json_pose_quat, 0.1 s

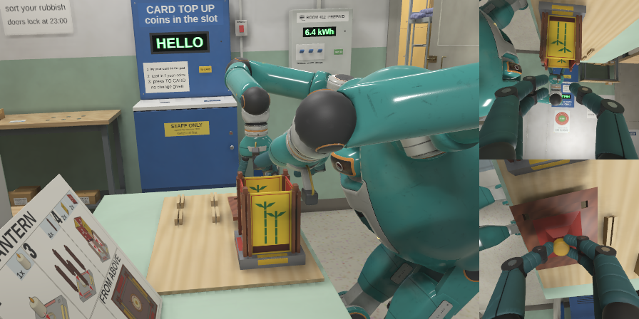R 370 -62 93, 0 0 -100, 99 -12 0, 14, tips 0 -15 145, 12 15 146, -12 18 146. L 372 293 260, 2 -87 -49, 100 2 0, 31, tips 0 25 145, 12 -24 147, -12 -24 147. Base. Camera 512 952 464, -9 -96 -27, -99 10 -3
{"right": {"position": [0.370, -0.062, 0.093], "rotation": [0.002, -0.749, -0.663, 0.000], "gripper": 0.014, "thumb": [0.000, -0.015, 0.145], "index": [0.012, 0.015, 0.146], "middle": [-0.012, 0.018, 0.146]}, "left": {"position": [0.372, 0.293, 0.260], "rotation": [0.361, 0.605, 0.617, -0.350], "gripper": 0.031, "thumb": [0.000, 0.025, 0.145], "index": [0.012, -0.024, 0.147], "middle": [-0.012, -0.024, 0.147]}, "base": [0.000, 0.000, 0.000]}

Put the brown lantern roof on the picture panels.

{"right": {"position": [0.370, -0.049, 0.147], "rotation": [0.002, -0.751, -0.661, 0.001], "gripper": 0.000, "thumb": [0.000, 0.010, 0.132], "index": [0.012, -0.005, 0.137], "middle": [-0.012, -0.004, 0.137]}, "left": {"position": [0.372, 0.293, 0.259], "thumb": [0.000, 0.024, 0.145]}}
